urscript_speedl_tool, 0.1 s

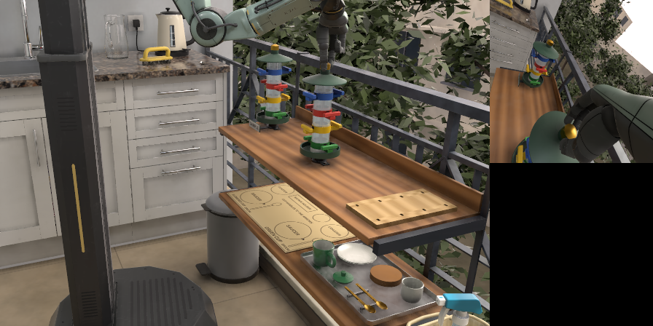R 241 261 1511, 0 100 0, 30 0 95, 26, tips 19 33 149, 31 78 150, 8 78 150, -13 48 80. Base. Camera 570, 0 36 93, 100 -1 0

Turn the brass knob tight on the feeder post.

speedl(in_tool([0.000, 0.000, 0.000, 0.00, 0.00, 0.00]), a=5)
rq_move(238)
set_thumb([0.010, 0.073, -0.020])
set_index([-0.004, -0.034, -0.006])
set_middle([-0.003, -0.035, -0.011])
set_ring([0.000, 0.000, -0.015])
set_base([0.000, 0.000, 0.00])
